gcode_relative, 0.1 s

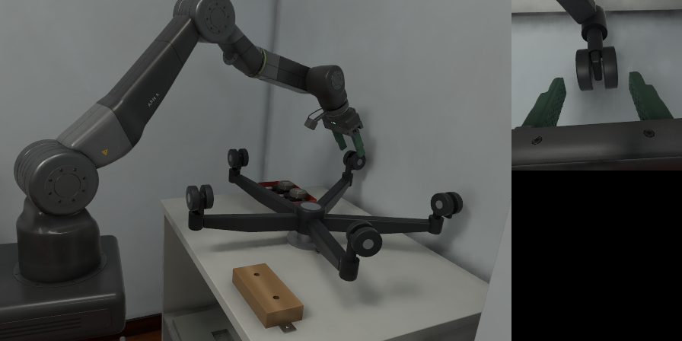R 813 192 180, 53 9 -84, -17 99 0, 66. Base. Camera 129 -817 451, 35 89 -29, 94 -35 7

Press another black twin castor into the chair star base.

G91 G1 X-13.1 Y-2.3 Z16.2 A0.0 B0.0 C0.0 S86.4
